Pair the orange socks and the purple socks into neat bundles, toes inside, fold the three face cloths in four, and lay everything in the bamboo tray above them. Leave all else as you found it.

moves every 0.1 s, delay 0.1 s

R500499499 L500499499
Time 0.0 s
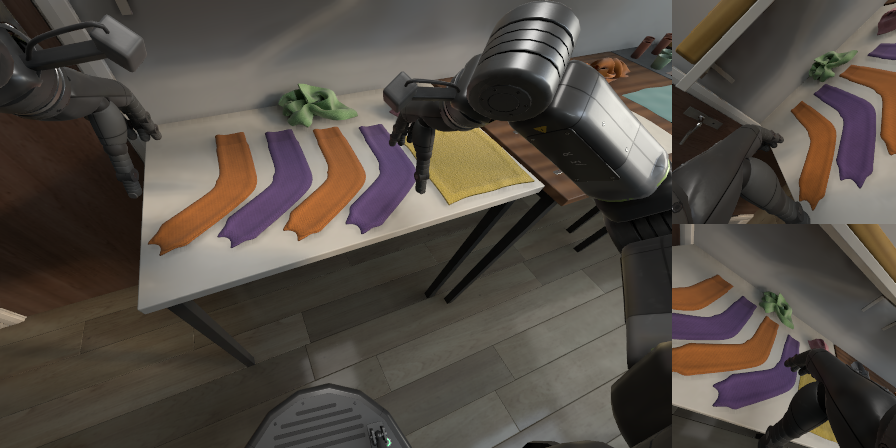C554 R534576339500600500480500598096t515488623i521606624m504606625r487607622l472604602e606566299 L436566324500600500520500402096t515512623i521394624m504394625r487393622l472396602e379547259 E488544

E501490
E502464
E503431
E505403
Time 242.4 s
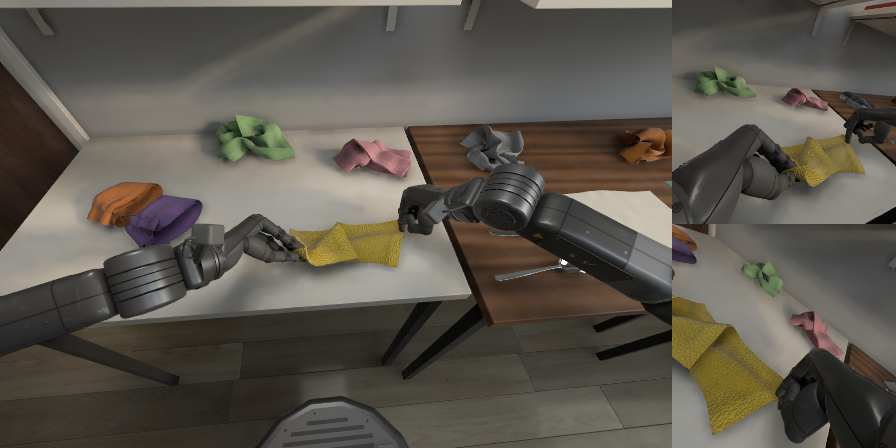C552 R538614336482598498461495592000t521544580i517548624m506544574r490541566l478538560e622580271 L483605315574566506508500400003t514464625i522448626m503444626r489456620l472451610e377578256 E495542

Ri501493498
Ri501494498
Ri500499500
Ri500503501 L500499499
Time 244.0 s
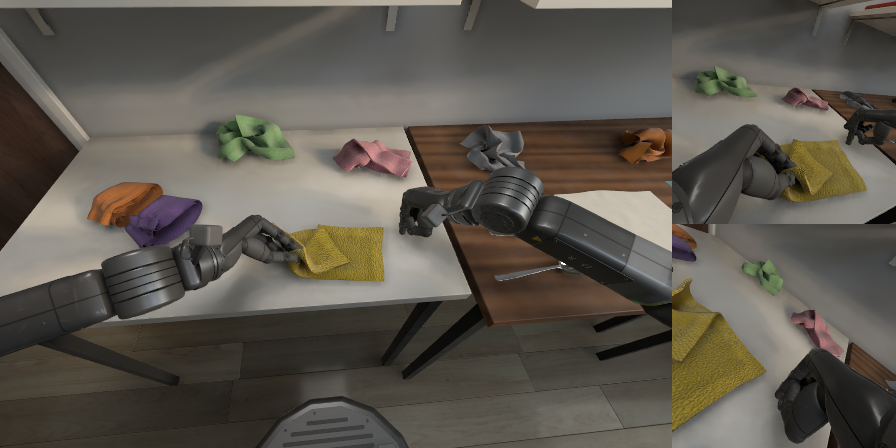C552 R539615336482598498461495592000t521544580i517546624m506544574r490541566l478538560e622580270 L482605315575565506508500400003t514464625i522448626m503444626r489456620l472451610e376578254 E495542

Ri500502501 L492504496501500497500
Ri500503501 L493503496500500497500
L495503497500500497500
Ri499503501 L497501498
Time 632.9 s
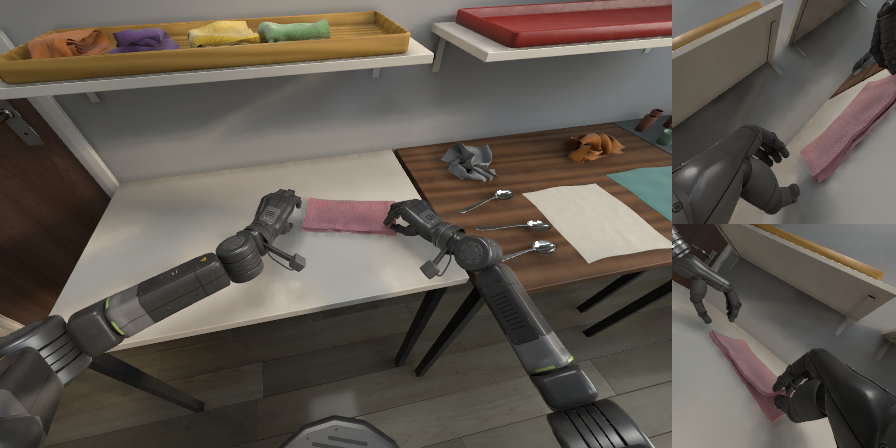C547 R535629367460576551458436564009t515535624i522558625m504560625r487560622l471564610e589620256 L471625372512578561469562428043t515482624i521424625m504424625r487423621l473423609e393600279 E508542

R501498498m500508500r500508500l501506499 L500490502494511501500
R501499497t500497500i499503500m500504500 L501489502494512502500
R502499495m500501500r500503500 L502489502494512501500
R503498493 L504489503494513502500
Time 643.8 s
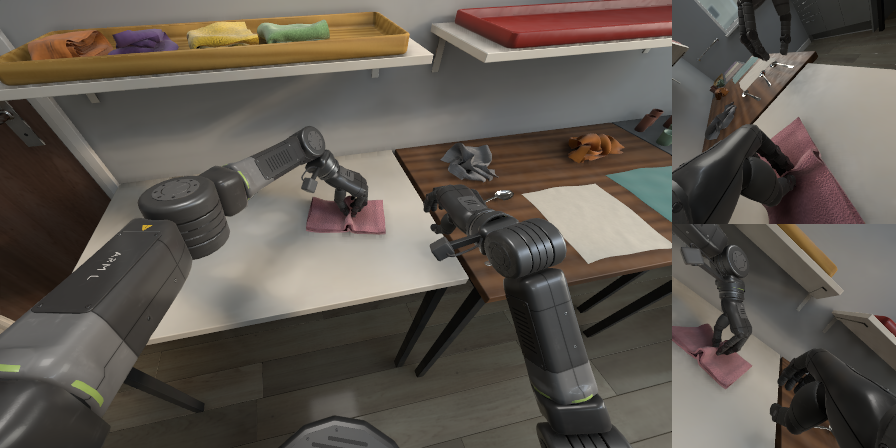C547 R551607351491588546484453587027t515526624i521568625m504568625r487568622l472570609e584624252 L510629379503600504400503505003t515467624i520450625m505450626r487453621l472451609e445569316 E508542

L500482494503498500500
L500483493503498500500
L499483492502497499500
L499482490503496499500
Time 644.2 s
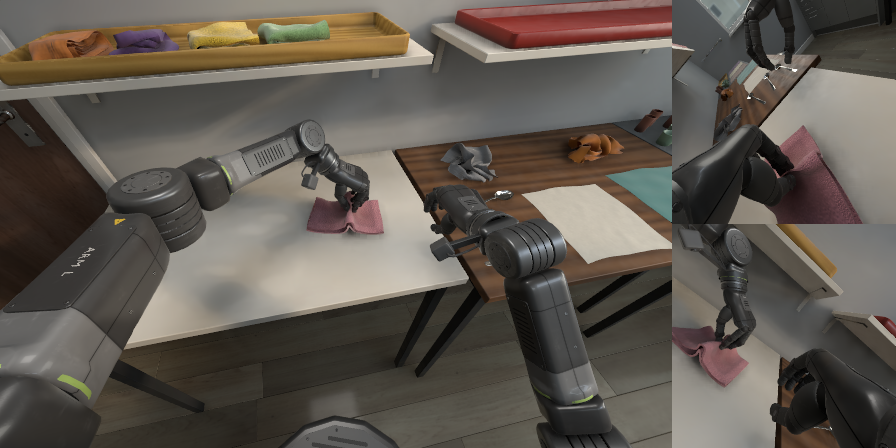C547 R551607351491588546484453587027t515526624i521568625m504568625r487568622l472570609e584624252 L510622377503600508400503501003t515467624i520450625m505450626r487453621l472451609e437566317 E508542

L499482487503496499500
L499482485502495499500e477485498
L498482484501495499500
L498483484501496499500
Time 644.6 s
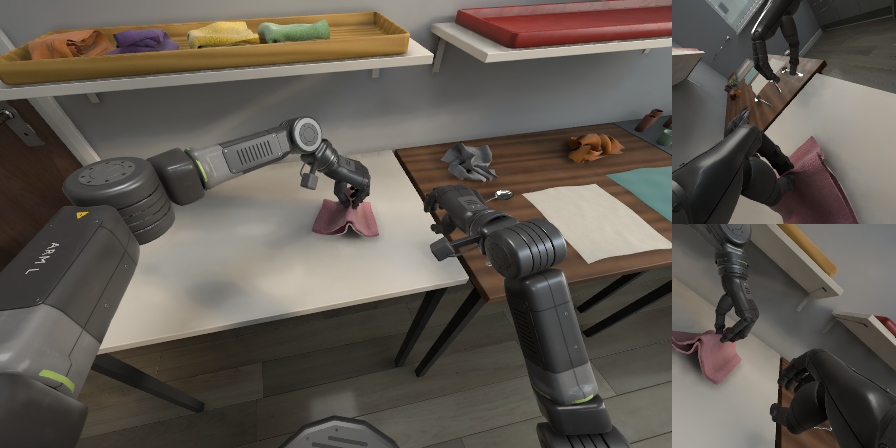C547 R551606351491588546484453587027t515526624i521568625m504568625r487568622l472570609e585624252 L510615372504599511400505495003t514467624i520450625m505449626r487453621l472451609e427560316 E508542

L498482484501496499500
L498482485500496499500
L497482486499496500500
R500499499 L498482487499496500500
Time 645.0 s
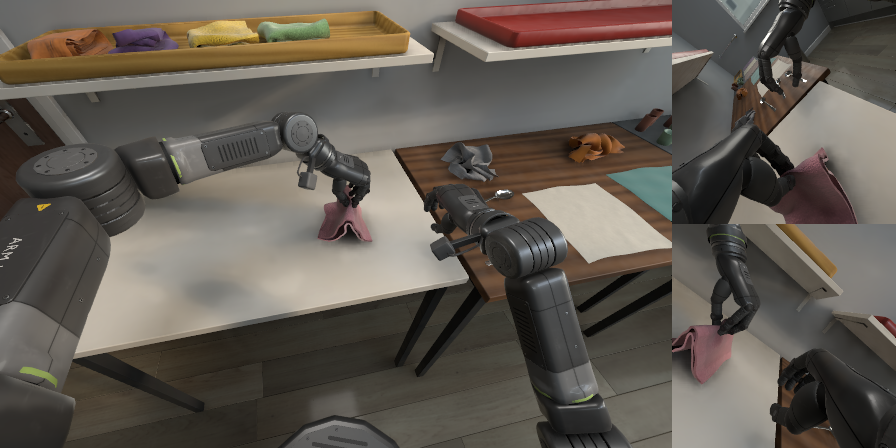C547 R552606351491588546484453587027t515526624i521568625m504568625r487568622l472570609e585624252 L509609366504599512401506490003t514467624i520450625m505449626r487453621l472451609e421555314 E508542

L498483487499497499500
L498483487498497499500
L497483488498497499500
L497483488498497499500
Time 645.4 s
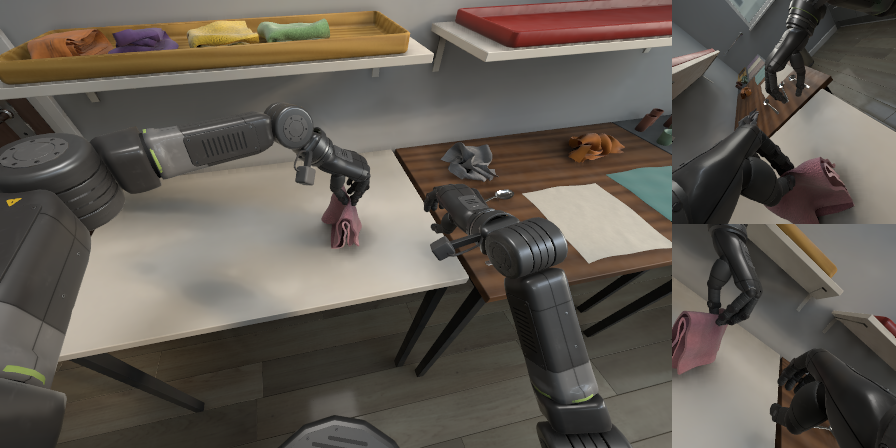C547 R552606351491588546484453587027t515526624i521568625m504568625r487568622l472570609e585624252 L508602361505599510401506485003t514467624i520450625m505449626r487453621l472451609e417551313 E508542

L497485489497497499500e493489497
L498486490497498500500
L498487491497498500500
L497488492497498500500
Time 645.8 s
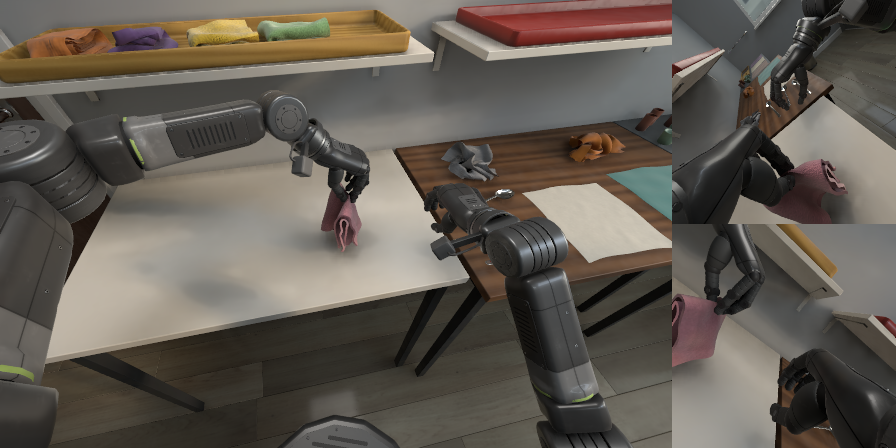C547 R552606351491588546484453587027t515526624i521568625m504568625r487568622l472570609e585624252 L507597357505600506402506482003t514467624i520450625m505449626r487453621l472451609e415547312 E508542

L498490492497498499500
L499493495
hold
hold
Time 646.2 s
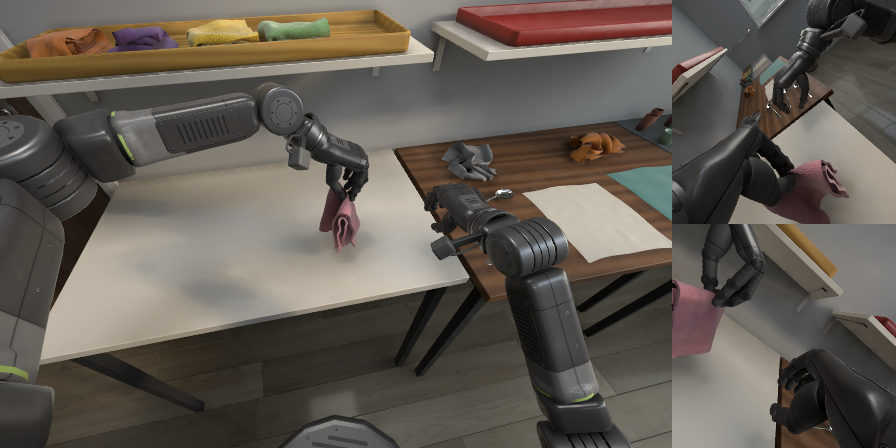C547 R552606351491588546484453587027t515526624i521568625m504568625r487568622l472570609e585624252 L507594356506600504402507480003t514467624i520450625m505449626r487453621l472451609e413546311 E508542

L500499499
hold
hold
hold
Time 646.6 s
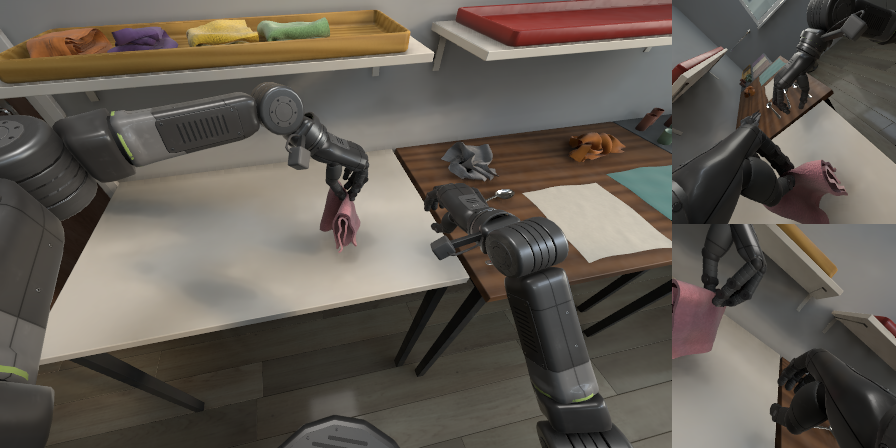C547 R552606351491588546484453587027t515526624i521568625m504568625r487568622l472570609e585624252 L507594356506600504402507480003t514467624i520450625m505449626r487453621l472451609e413546311 E508542

hold
hold
hold
hold
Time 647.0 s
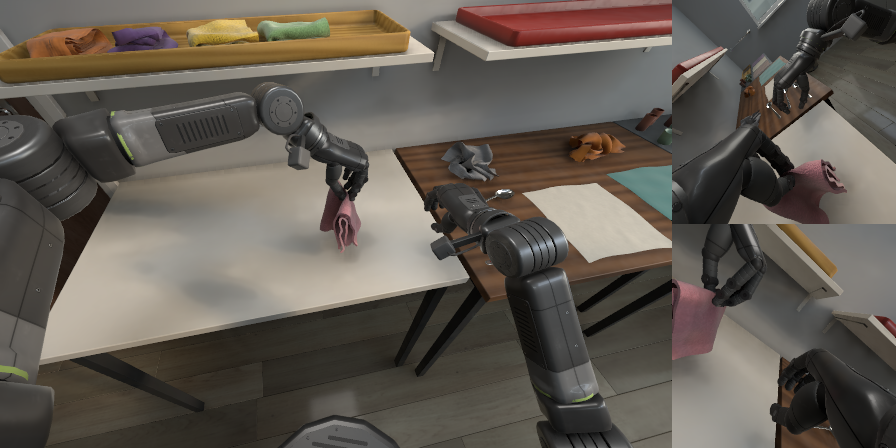C547 R552606351491588546484453587027t515526624i521568625m504568625r487568622l472570609e585624252 L507594356506600504402507480003t514467624i520450625m505449626r487453621l472451609e413546311 E508542

hold
hold
hold
hold
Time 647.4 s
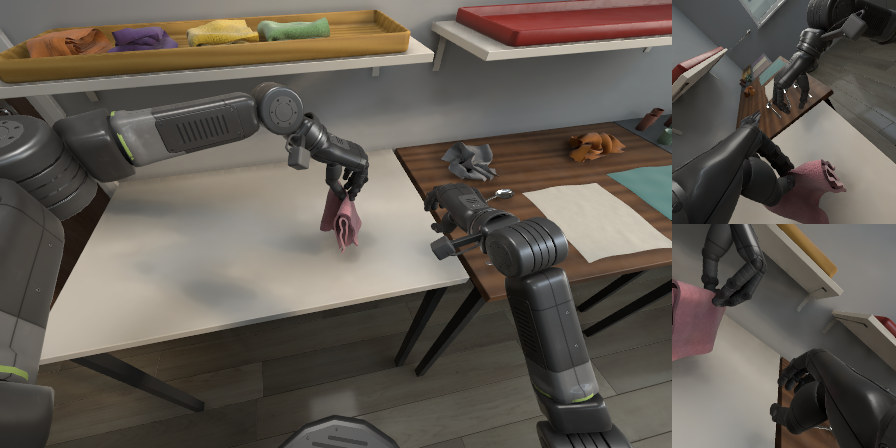C547 R552606351491588546484453587027t515526624i521568625m504568625r487568622l472570609e585624252 L507594356506600504402507480003t514467624i520450625m505449626r487453621l472451609e413546311 E508542

hold
hold
hold
R500498499 L500498499
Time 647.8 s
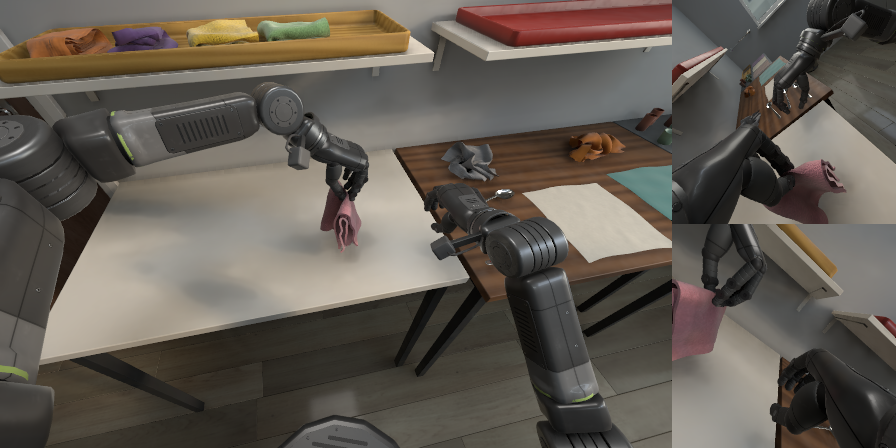C547 R552606351491588546484453587027t515526624i521568625m504568625r487568622l472570609e585624252 L507594356506600504402507480003t514467624i520450625m505449626r487453621l472451609e413546311 E508542

R500493499e500494500 L500493498501500500500e500505499
R500486499e500486499 L500486498e501508498
R500479499e501477498 L500479498e502506497
R500475498e502473498 L500475499e505501496
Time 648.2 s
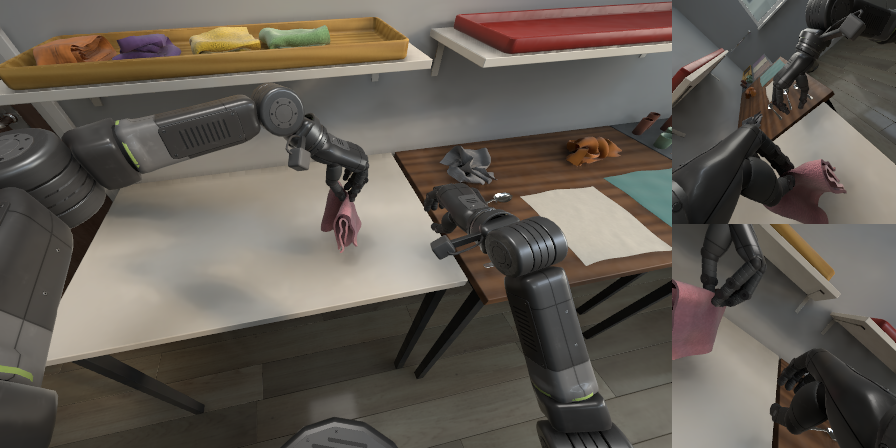C547 R552606353491588546484453587027t515526624i521568625m504568625r487568622l472570609e585624254 L507594357506600505402507480003t514467624i520450625m505449626r487453621l472451609e414552312 E508542

R500471498e503471500 L500470499e506496496
R500471499e502471501 L500471499e506493496
R500474500e501473499 L500474500e506490496
R500477499e500474497 L500478500e505488496
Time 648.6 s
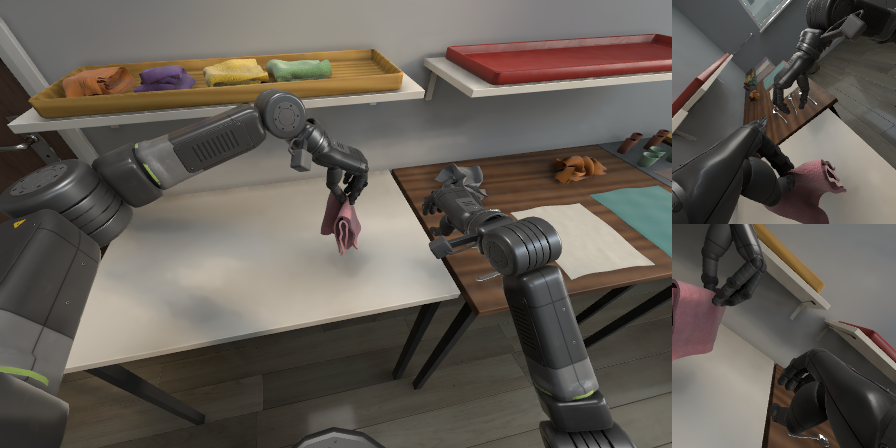C545 R552605357491588546484453587027t515526624i521568625m504568625r487568622l472570609e586623258 L507594362506600505402507480003t514467624i520450625m505449626r487453621l472451609e416560315 E508542

R500477499e501474497 L500477499e505486496
R500477499e501474498 L499477499e505487497
R500477499e501475498 L500476499e505487497
R500477499e500475498 L500477499e505487497
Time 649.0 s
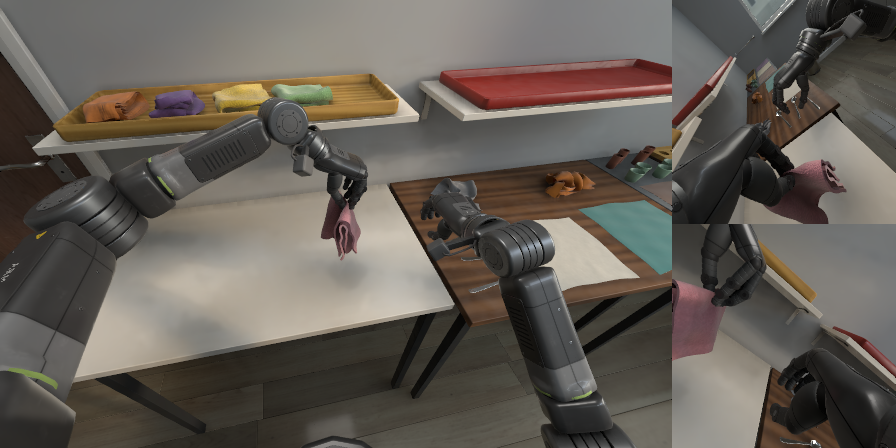C543 R553606360491588546484453587027t515526624i521568625m504568625r487568622l472570609e587623260 L508595365506600505402507480003t514467624i520450625m505449626r487453621l472451609e419564317 E508542

R500476499e500475499 L500477499e505486498
R500477499e501475499 L500478499e505486498
R499478499e501476499 L500477499e506487498
R500479499e501476499 L500478499e506488498
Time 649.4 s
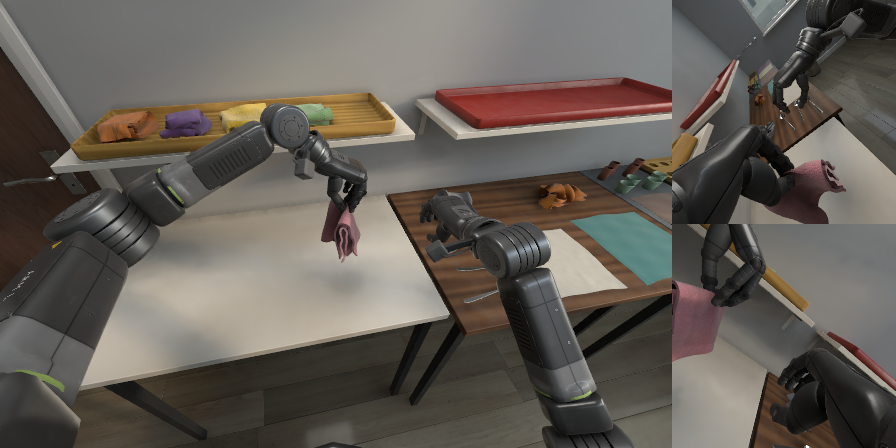C542 R553607362491588546484453587027t515526624i521568625m504568625r487568622l472570609e588622261 L508595367506600505402507480003t514467624i520450625m505449626r487453621l472451609e421568318 E508542

R500479499e501477499 L500479499e507490498
R500481499e501478498 L500482499e506492498
R499487499e500482497 L500487499e506496498
R500494499e500490498 L500494499e506502499
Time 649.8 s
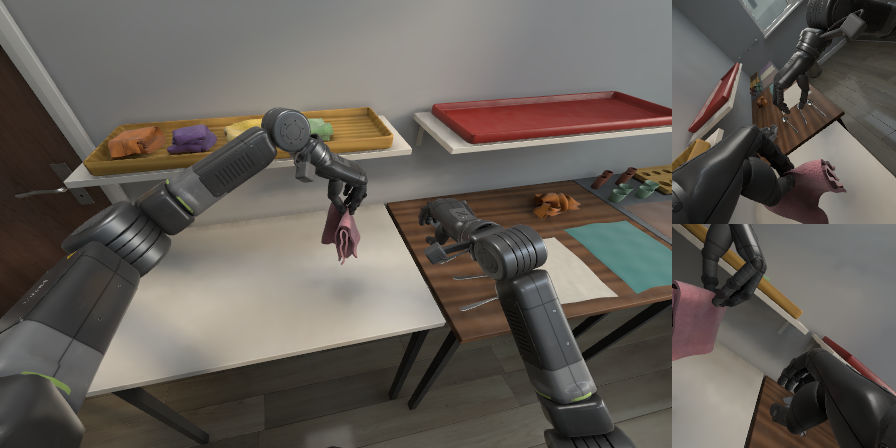C542 R553609363491588546484453587027t515526624i521568625m504568625r487568622l472570609e588622261 L508597368506600505402507480003t514467624i520450625m505449626r487453621l472451609e423574318 E508542

hold
hold
hold
hold
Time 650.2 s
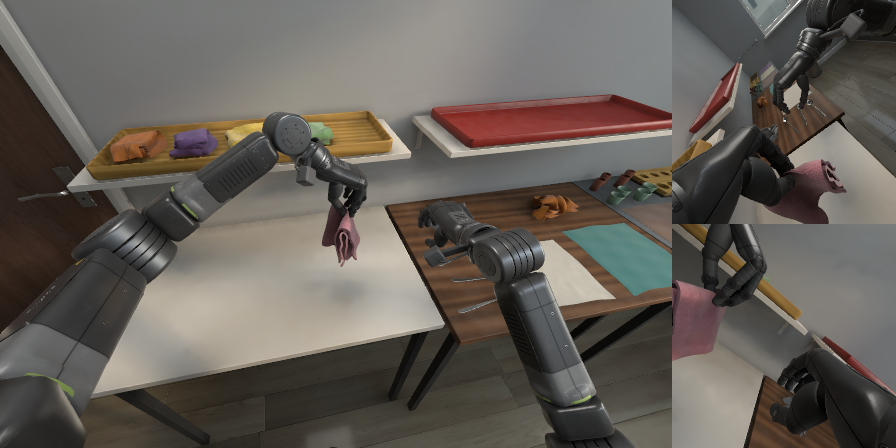C542 R553610363491588546484453587027t515526624i521568625m504568625r487568622l472570609e588623260 L508598367506600505402507480003t514467624i520450625m505449626r487453621l472451609e424576317 E508542

hold
hold
hold
hold
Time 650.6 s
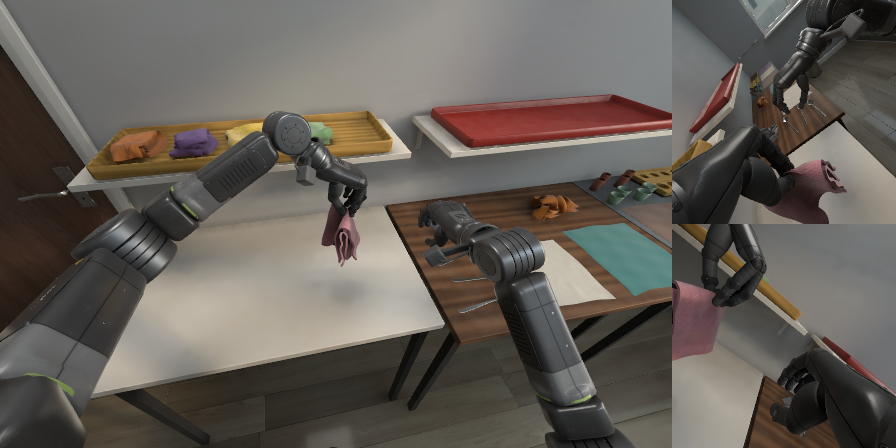C542 R553609363491588546484453587027t515526624i521568625m504568625r487568622l472570609e588623261 L508598367506600505402507480003t514467624i520450625m505449626r487453621l472451609e424576317 E508542

hold
L497491499500499500500
L494483499500498499500
L491477498500498498500
L490475498500498498500
L489473498500498498500
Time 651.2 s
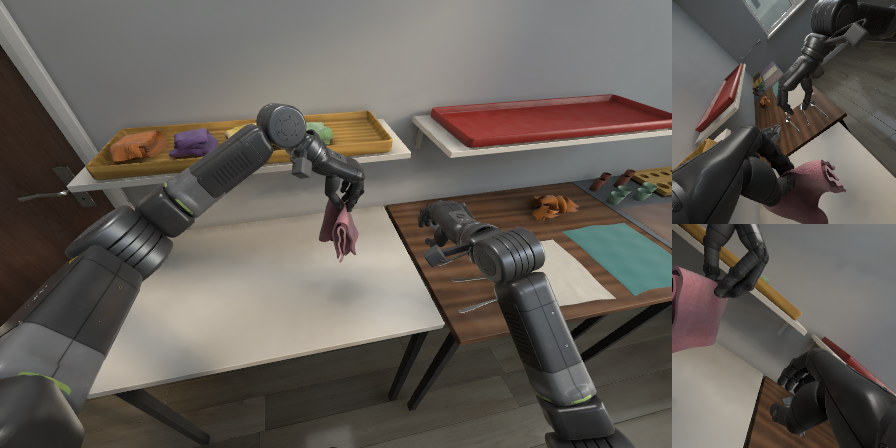C542 R553609363491588546484453587027t515526624i521568625m504568625r487568622l472570609e588623261 L506592367508600505403508478003t514467624i520450625m505449626r487453621l472451609e422573317 E508542

L488473499500497499500
L487472499499497498500
L486471499500497498500m500512494
L485470499500497498500
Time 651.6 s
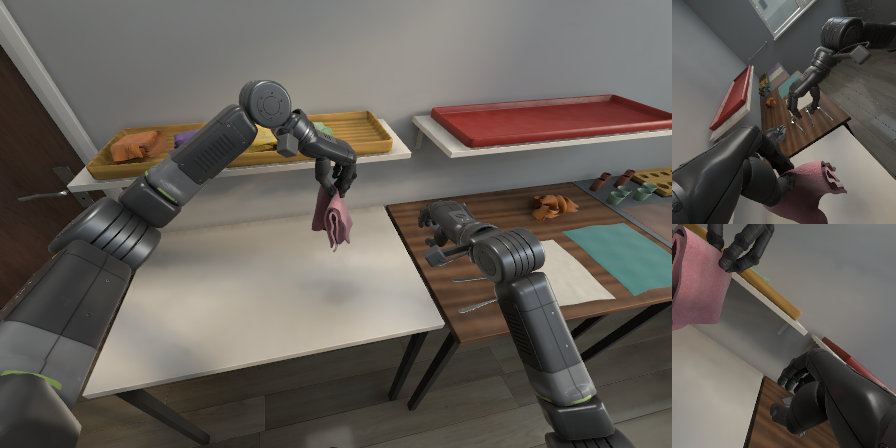C542 R553609363491588546484453587027t515526624i521568625m504568625r487568622l472570609e588623261 L501582367510599504404511475003t514467624i520450625m504449626r487453621l472451609e419569317 E508542

L484469499500496498500t505470488
L484470499500496497500m503510495
L482469499500496497500
L481470499500496497500m503511495
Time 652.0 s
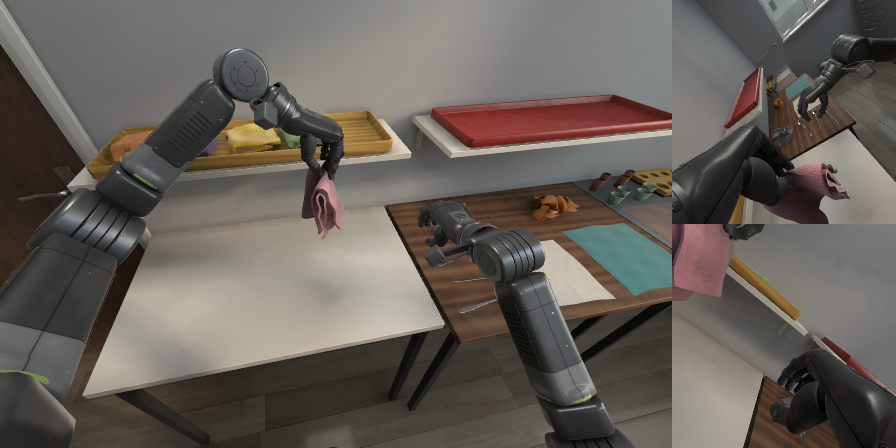C542 R553609363491588546484453587027t515526624i521568625m504568625r487568622l472570609e588623261 L495570368513599505406514470002t513467624i520450625m502451626r487453621l472451609e415564316 E508542

L481470500500496497500
L481471500500496497500
L480472500500496497500
L479472502501496497500e490487496
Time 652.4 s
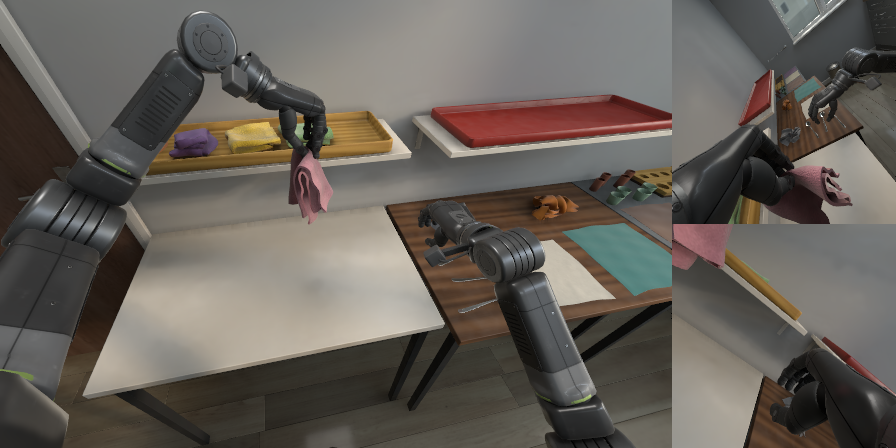C542 R553609363491588546484453587027t515526624i521568625m504568625r487568622l472570609e588623261 L488559368517598506408518465002t513467624i520450625m502451626r487453621l472451609e411560315 E508542

L479472506501495496500e489486495
L478471511502495496500e493485497
L477473514502495496500e497489498
L477474517502495497500
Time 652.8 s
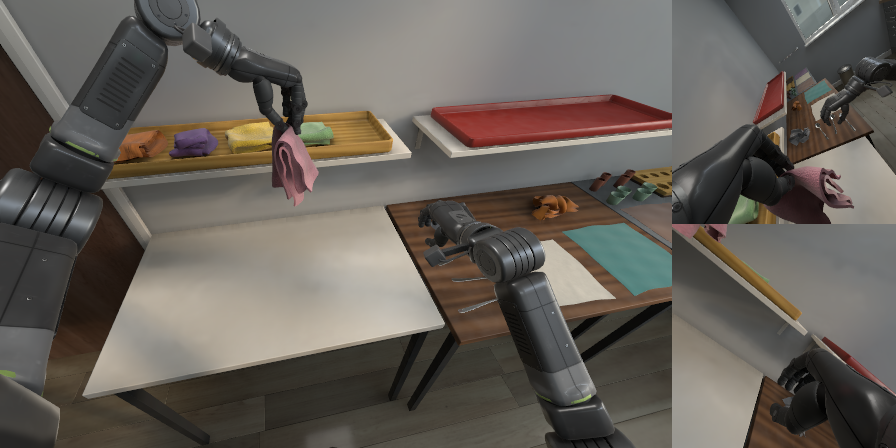C542 R553609363491588546484453587027t515526624i521568625m504568625r487568622l472570609e589623261 L479548371521597509411523460002t513467624i520450625m502451627r487453621l472451609e408555314 E508542

L478478518502495497500
L478482518502496497500
L478486518502496497500
L478490517502496497500
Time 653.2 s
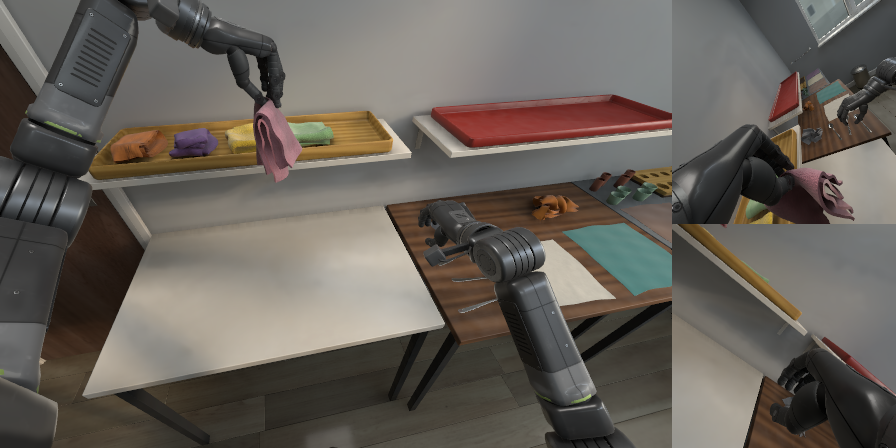C542 R553609363491588546484453587027t515526624i521568625m504568625r487568622l472570609e589623261 L470540379525596513415528455002t513467624i520450626m501450627r487453621l472451609e408551314 E508542

L479493517501496498500
L479494517501496498500
L481495516501497499500
L482496515502497499500
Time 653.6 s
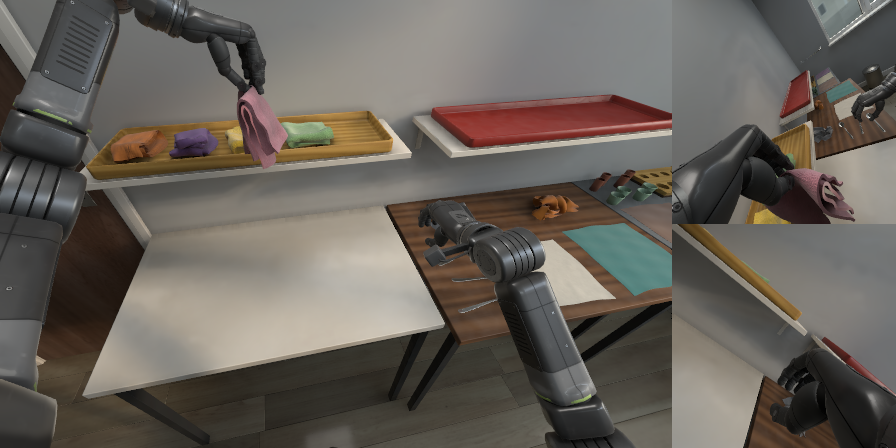C542 R553609363491588546484453587027t515526624i521568625m504568625r487568622l472570609e589623261 L462538387528595515419531451002t513467624i520450626m501450627r487453621l472451609e409549314 E508542

L483496514502497499500
L484497514501497499500
L486498512501498499500
L492499507
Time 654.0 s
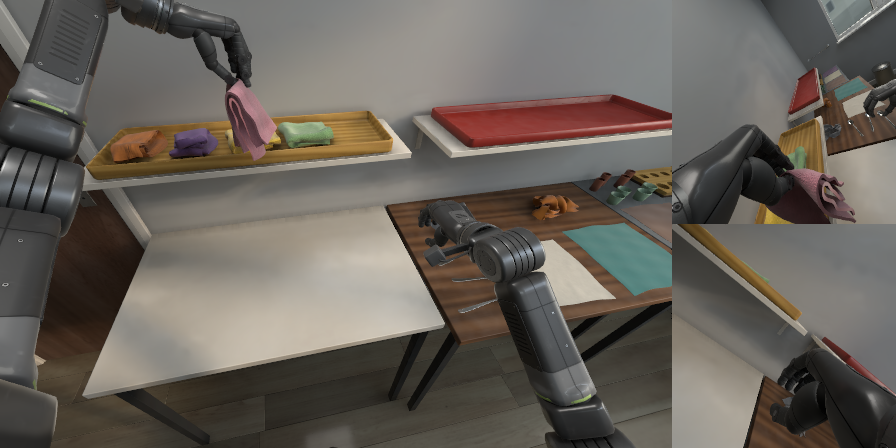C542 R553609363491588546484453587027t515526624i521568625m504568625r487568622l472570609e589623261 L455537393528594518421533449002t513467624i520450626m501450627r487453621l472451609e411546314 E508542

hold
hold
L501498498
hold
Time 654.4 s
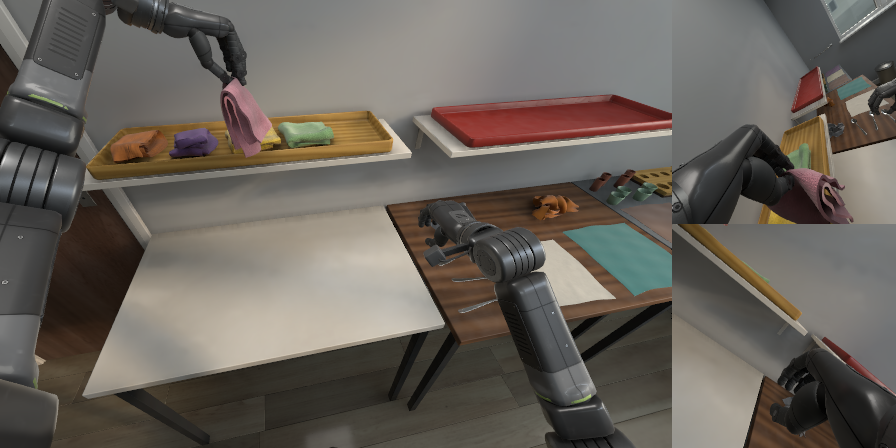C542 R553609363491588546484453587027t515526624i521568625m504568625r487568622l472570609e589623261 L454537394529594518421534449002t513467624i520450626m501450627r487453621l472451609e411546314 E508542

hold
hold
hold
B503499497
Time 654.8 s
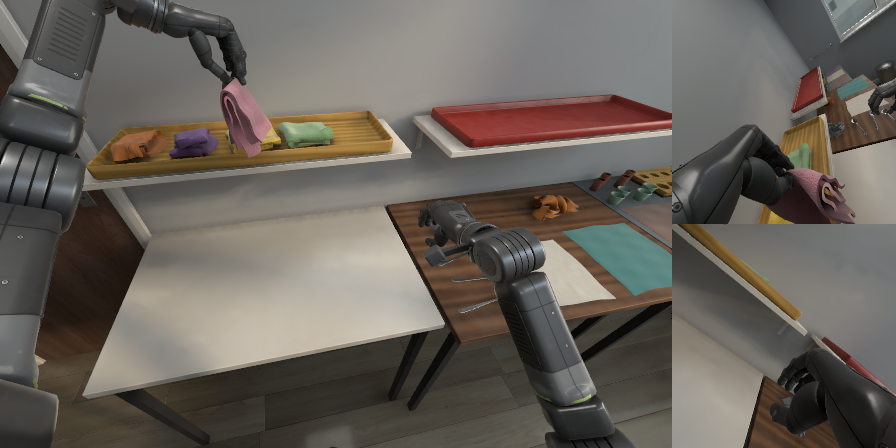C542 R553609363491588546484453587027t515526624i521568625m504568625r487568622l472570609e589623261 L453537394529594518421534449002t513467624i520450626m501450627r487453621l472451609e411545314 E508542

B511496486
B522493472
B534489457
B543485446
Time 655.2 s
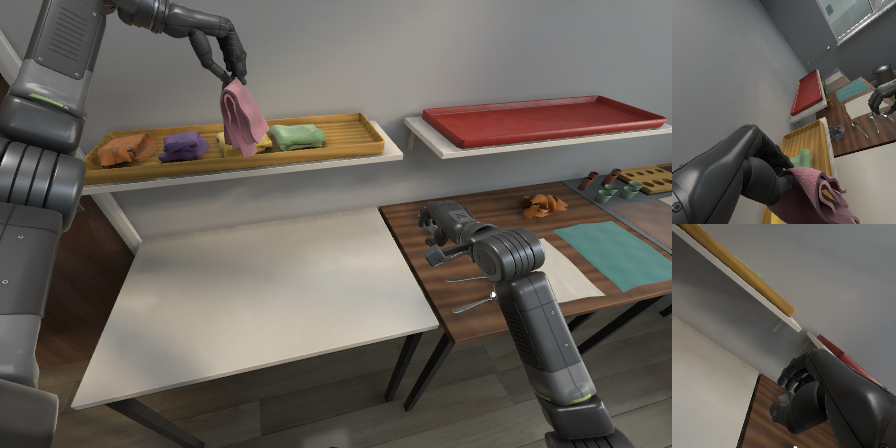C542 R554608363492588547484452586027t515526624i521568625m504568625r487568622l472570609e592623264 L454536395529594519421535449002t513467624i520450626m501450627r487453621l472451609e415546321 E508542

B548482439
B551480435
B551481435
R501498497500500500500 B547483441
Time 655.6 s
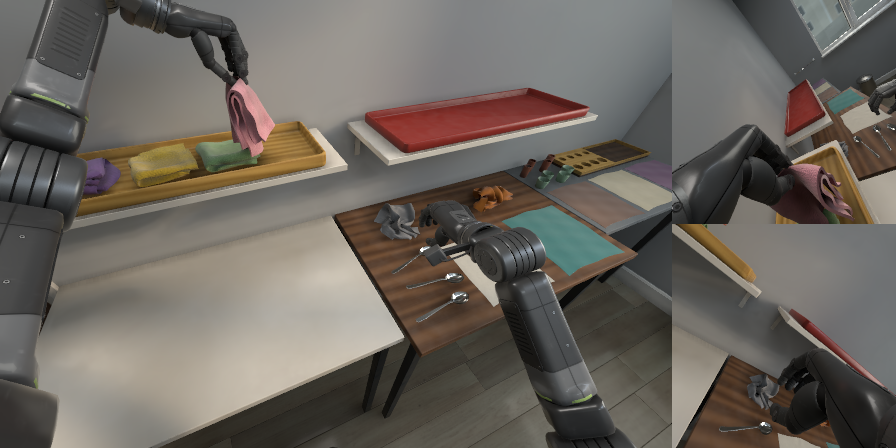C542 R554609362491588546484453587027t515526624i521568625m504568625r487568622l472570609e591622260 L454538394529594518421534449001t514466624i520450626m502451627r487453621l472451609e415545318 E508542

Li498520491 B541485448
B533488458
R499498497 B521492472
Lt503469487 B510497487
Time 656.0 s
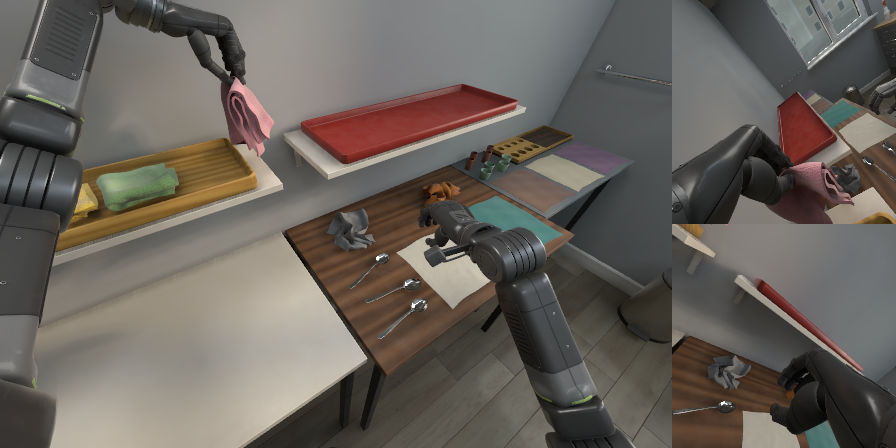C542 R553609361491588546484453587027t515526624i521568625m504568625r487568622l472570609e589623259 L453537393528594518421534449001t515467624i522450626m502451627r487453621l472451609e411546314 E508542

hold
Li496519491
hold
hold
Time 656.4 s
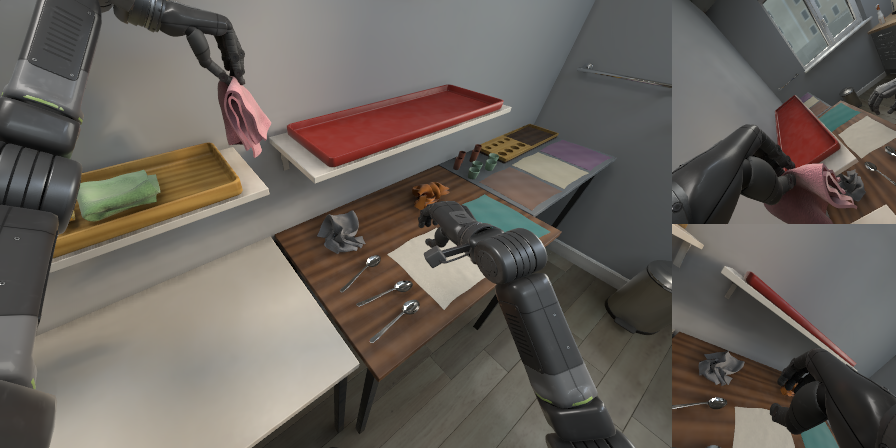C542 R553609362491588546484453587027t515526624i521568625m504568625r487568622l472570609e589623261 L453536394529594519421534449001t515466624i522450626m502451627r487453621l472451609e411546315 E508542

Lt503470487
hold
hold
hold
